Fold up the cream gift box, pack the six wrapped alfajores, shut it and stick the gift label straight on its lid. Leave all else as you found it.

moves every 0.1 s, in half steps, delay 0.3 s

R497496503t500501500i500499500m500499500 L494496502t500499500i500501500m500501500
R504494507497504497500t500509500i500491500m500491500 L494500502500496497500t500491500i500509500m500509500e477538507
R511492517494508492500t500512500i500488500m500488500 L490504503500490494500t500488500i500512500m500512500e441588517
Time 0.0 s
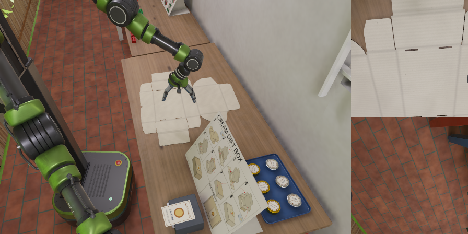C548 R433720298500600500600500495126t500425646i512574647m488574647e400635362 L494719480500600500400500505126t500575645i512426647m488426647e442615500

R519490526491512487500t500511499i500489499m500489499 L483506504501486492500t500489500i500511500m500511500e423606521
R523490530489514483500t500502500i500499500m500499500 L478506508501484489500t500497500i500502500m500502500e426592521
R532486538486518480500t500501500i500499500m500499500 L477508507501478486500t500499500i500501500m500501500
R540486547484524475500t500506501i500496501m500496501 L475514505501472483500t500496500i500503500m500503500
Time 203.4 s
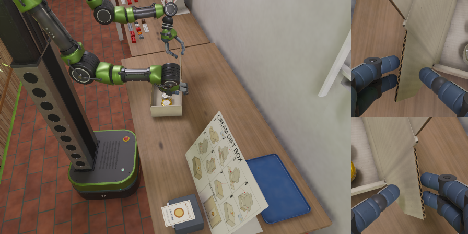C548 R497712484544577546590461480021t500481645i512520647m488518647e402655462 L495711561545577456411538476020t500519646i512481647m488481647e400655579

Rt500505500i500495500m500494500 Lt500494500i500505500m500505500
Rt500505500i500495500m500494500 Lt500494500i500505500m500505500
Rt500505500i500495500m500494500 Li500505500m500506500
Rt500505500i500495500m500499499 Lt500497499i500502499m500502499
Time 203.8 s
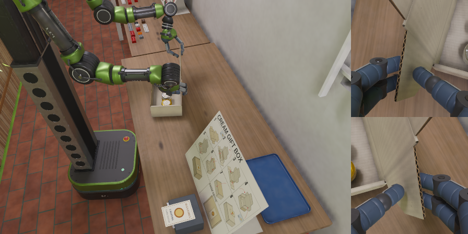C548 R497711484544577546590461480010t500486645i512514647m488512647e402655462 L495711561545577456411538476007t500511646i512487647m488487647e400655579

Rt500501500i500499500m500497499 Lt500494497i500504498m500504498
Rt500504498i500497498m500494498 Lt500491495i500506497m500506497
Rt500507496i500494497m500491497 Lt500491495i500507497m500507497
Rt500508496i500493497m500491496 Lt500491496i500508497m500508497
hold
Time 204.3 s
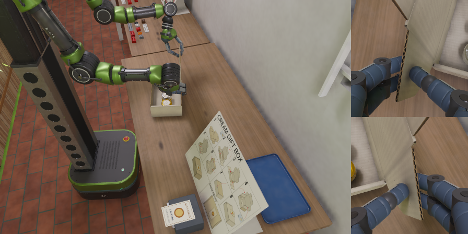C548 R497711484544577546590461480002t500491646i512510647m488509647e402655462 L495711561545577456411538476001t500508646i512490647m488490647e400655579

R497498500500502500500t500508496i500493497 L497498500500498500500
R493498501498512504500 L492498499501486504500
R486498502499526508500 L486498496501474507500
R481496503499536511500 L482498494501464510500
R480496504499540511500 L482498494501460510500
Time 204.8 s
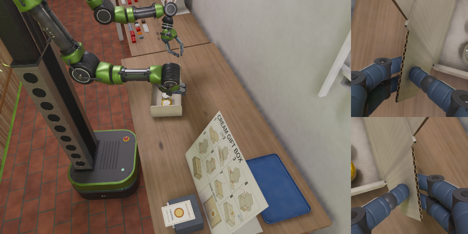C548 R497712484544577546590461479000t500492645i512509646m488507647e402655462 L495711561545578456411538475000t500507646i512490647m488490647e400655579

R481496506501540510500 L482498494499460511500
R482498507501540510500t500508497i500496499m500490496 L484498493498460510500
R484498509503540510500 L484498490498460510500i500505498m500510496
R483498511503540510500 L485498489498460510500
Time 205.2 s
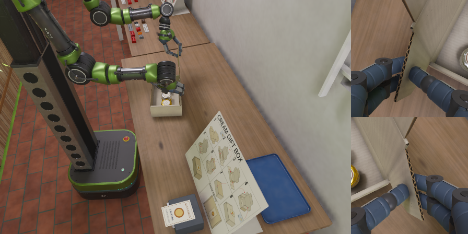C548 R494711484548581534585467459000t500492645i512507646m488509647e396657464 L493711561549581468417532455000t500507645i512492646m488489647e394657578

R483498511503540510500m500487495 L484498487495460510500
R485498513503540510500 L485498486495460510500m500512495
R486498515505540509500 L484498485492460509500
R485496516508540509500 L487498485492460509500
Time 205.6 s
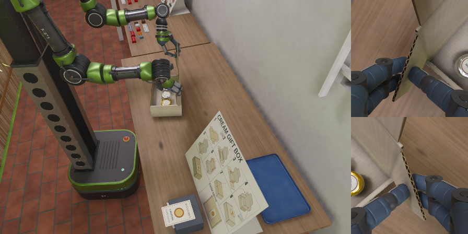C548 R492711485549583525576472441000t500493645i512507646m488510648e392658464 L491711560550584478427527438000t500506645i512492646m488488648e390658577

R487498516508540509500 L489498483492460509500
R487498516508540509500 L490498482494460508500
R489498518508540509500 L490498482492460506500
R490498516509540508500 L490498482490460506500
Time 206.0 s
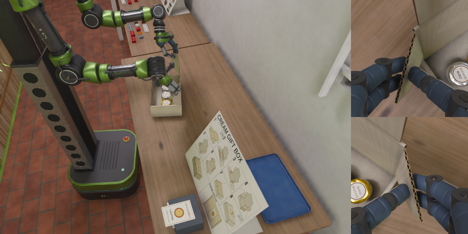C548 R490711487549586515561479424000t500493645i512508646m488509648e387659465 L488711558549586487443521421000t500506645i512491646m488489647e385659576

R490498516508540506500 L493498482490460506500
R492498515510540505500 L493498482490460506500
R493498516510540505500 L494498484491460505500
R494498518511540504500 L496498483490460503500
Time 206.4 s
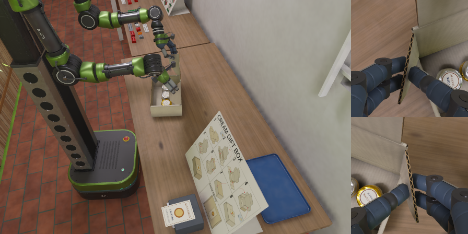C548 R488711489547588507541485410000t500492645i512508646m488508648e383659465 L487711556547588495463514408000t500506645i512491646m488490647e381659575

R494498518511540504500 L496498483488460502500
R496498517511540504500 L497498481488460502500
R499498517511540504500 L499498483488460502500
R496500517511538501500 L496500483489462499500
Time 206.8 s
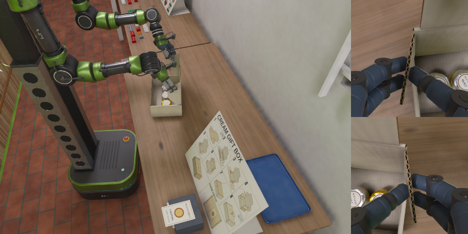C548 R487711492545589500516492402000t500492645i512508646m488508647e379660466 L486711553544590501489507401000t500506645i512491646m488490647e377659575

R481506511511528491500 L481506487491474489500
R461514504507514481500 L462516493494486481500
R448522500505504472500 L448524497498496473500
R443528498502498469500 L443528498500502469500
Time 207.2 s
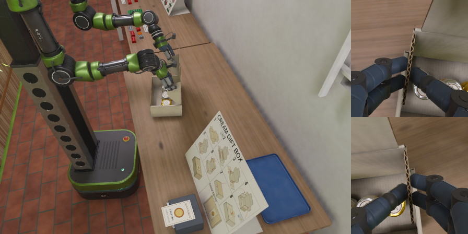C548 R487711494543590496495498400000t500492645i512508646m488507647e377660466 L486711550543590505509501400000t500506645i512491646m488490647e375660575

R445534497501496467500 L446534499500504469500
R451538498501496467500 L450538500500504469500
R453542498502496469500 L455542499501504467500
R455546496502496469500 L455546499501504467500
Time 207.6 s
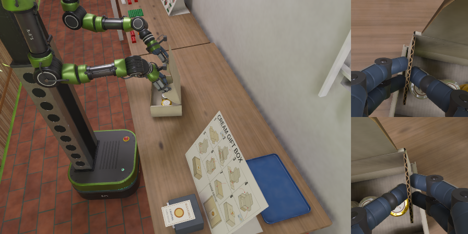C548 R478715495559581497493502400000t500492645i512508646m488507647e360659462 L477715550558581504512497401000t500506645i512491646m488490647e358659577

R458550497500494469500 L460550500502506469500
R462552496498494470500 L464552501504506471500
R468554496498494470500 L467554502505506469500
R471558496498494470500 L473556502505504469500
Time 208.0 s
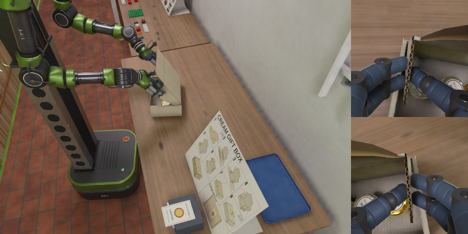C548 R472721495571570499495504400000t500492645i512508646m488508647e352657460 L471721550571571503509495401000t500506645i512491646m488490647e350657579

R475560495495494470500 L476560502508504469500
R480558496494496471500 L481556503508504472500
R488540495496498480500 L488540505506504479500
hold
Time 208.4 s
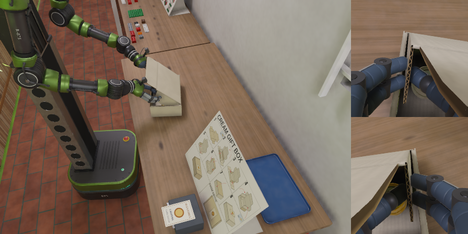C548 R466731494584554501500503400000t500492645i512508646m488508648e348656459 L465731550584555502505496400000t500506645i512491646m488490647e345656580

Lt500494497
hold
R498502501500500500500
hold
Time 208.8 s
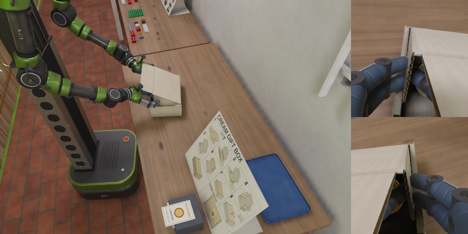C548 R465736493589546501501501400000t500492645i512508646m488508648e350656459 L464736550588547502503498400000t500506645i512491646m488490647e347657580

hold
hold
Rt500505498i500497499m500491496 Lt500495498i500504499m500507497
Rt500502500i500499500m500497499 Lt500498500i500501500m500503499
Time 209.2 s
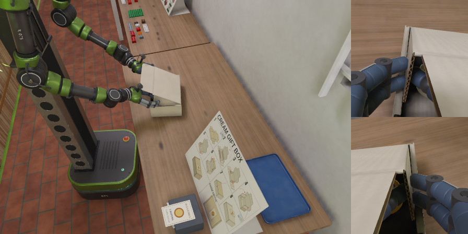C548 R465736494589546501501501400000t500492645i512508646m488508648e350656459 L463736551588547502503498400000t500506645i512491646m488490647e347657580

Rt500499500i500501500m500501500 Lt500501500i500499500m500499500
Rt500498500i500502500m500502500 Lt500502500i500498500m500498500
Rt500497500i500503500m500503500 Lt500503500i500497500m500497500
Rt500496500i500504500m500504500 Lt500504500i500496500m500496500
Rt500489500i500510500m500511499 Lt500512500i500490500m500491500
Rm500509499 Li500492500m500493499
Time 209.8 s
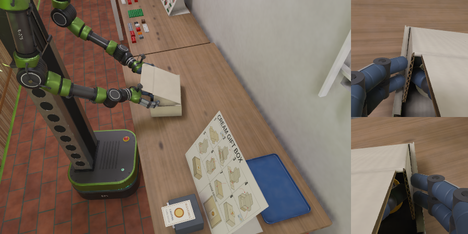C548 R464736494589546501501501400002t500491645i512510647m488510648e350656459 L464736550588547502503498400002t500508645i512489646m488488647e347657580

Ri500506500m500506499 Li500495500
hold
R497496500 L496498498
R479486500 L477486498498498501500
